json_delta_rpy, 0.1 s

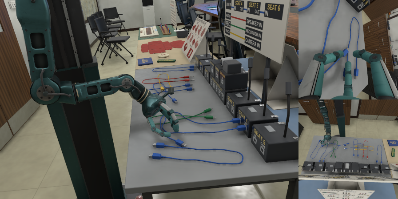R 184 329 50, 73 37 -58, 65 -64 41, 29, tips 0 -23 153, 20 11 152, -20 11 152. Base. Camera 854 112 508, -88 19 -43, 26 96 -10

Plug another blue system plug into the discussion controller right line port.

{"arm": {"position": {"x": 6.1, "y": 2.8, "z": -5.5}, "rotation": {"roll": -0.5, "pitch": 0.9, "yaw": 0.0}}}
